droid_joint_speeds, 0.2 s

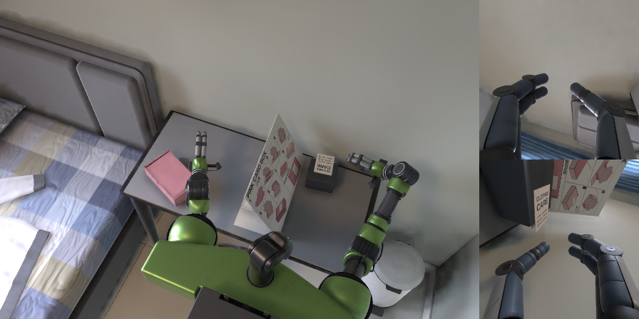R joints 11 47 66 37 -94 -91, 767 -146 161, 20 95 -23, -30 28 91, 28, tips 0 -23 146, 12 22 147, -12 22 147. L joints 26 -1 139 0 -69 -7, 560 437 266, 89 33 32, 25 23 -94, 34, tips 0 26 145, 12 -25 147, -12 -25 146. Torso joints 417. Base. Camera -308 -77 1633, 51 20 -84, 39 -92 1

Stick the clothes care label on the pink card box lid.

[-0.03, 0.11, -0.26, 0.07, 0.04, -0.05, 0.77, 0.000, 0.000, 0.000, 0.000, 0.000, 0.000, 0.000, 0.000, 0.000, 0.00, 0.00, 0.01, 0.00, 0.00, 0.00, 0.73, 0.000, 0.000, 0.000, 0.000, 0.000, 0.000, 0.000, 0.000, 0.000, 0.000, 0.000, 0.000, 0.00]
